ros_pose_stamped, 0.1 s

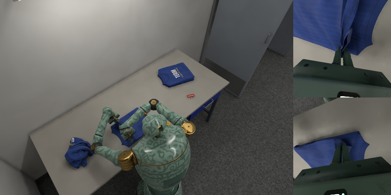R 354 111 870, 3 -20 -98, -20 96 -20, 5. L 565 158 868, 5 -26 -96, -19 94 -26, 8. Base. Camera -398 326 2342, 57 -28 -77, -47 -88 -3
right_pose: {position: {x: 0.3537, y: 0.1115, z: 0.8699}, orientation: {x: -0.100, y: 0.990, z: -0.100, w: 0.007}}
right_gripper: {position: 0.0046}
left_pose: {position: {x: 0.5651, y: 0.1581, z: 0.8681}, orientation: {x: -0.100, y: 0.986, z: -0.133, w: 0.012}}
left_gripper: {position: 0.0079}
base: {forward: 0.0000, left: 0.0000, turn_left: 0.000}

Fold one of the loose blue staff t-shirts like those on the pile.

right_pose: {position: {x: 0.3522, y: 0.1164, z: 0.8574}, orientation: {x: -0.101, y: 0.990, z: -0.101, w: 0.008}}
right_gripper: {position: 0.0000}
left_pose: {position: {x: 0.5648, y: 0.1623, z: 0.8554}, orientation: {x: -0.101, y: 0.985, z: -0.140, w: 0.013}}
left_gripper: {position: 0.0061}
